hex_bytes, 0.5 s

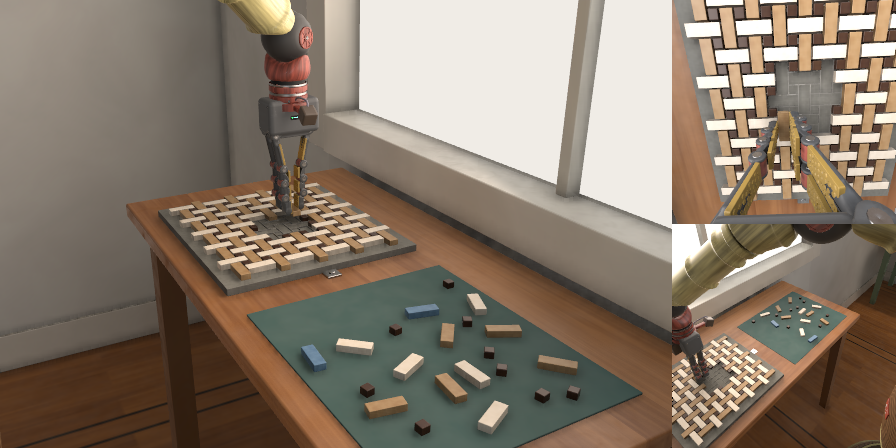R -80 421 1159, 0 100 -1, -88 0 -48, 15. Camera 469, 0 38 93, 100 0 0

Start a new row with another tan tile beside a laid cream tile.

80E80B808800800800E7B
